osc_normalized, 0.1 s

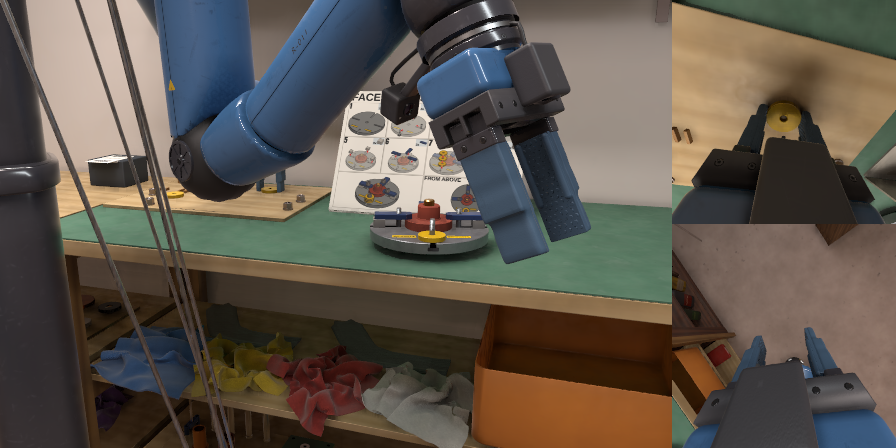R 196 -573 226, 14 -44 -89, -95 -31 0, 57. L 481 591 23, 0 0 -100, 68 -73 0, 46. Base. Camera -117 -852 337, 46 85 -26, 88 -48 -1

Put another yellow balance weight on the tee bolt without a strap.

[0.000, 0.000, 0.000, 0.000, 0.000, 0.000, -0.21, 0.000, -0.005, 0.027, 0.000, 0.000, 0.000, 0.22, 0.000, 0.000, 0.000]
